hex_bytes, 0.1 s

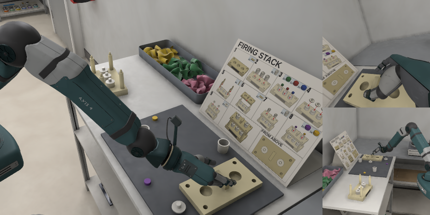R 162 615 554, 72 56 42, 51 0 -86, 44, tips 15 6 124, 16 88 126, 6 44 74. Base. Camera 688, 0 59 81, 100 0 0

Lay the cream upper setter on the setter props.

79B7FF8348008008009D38008268008007E7800800800800800800800
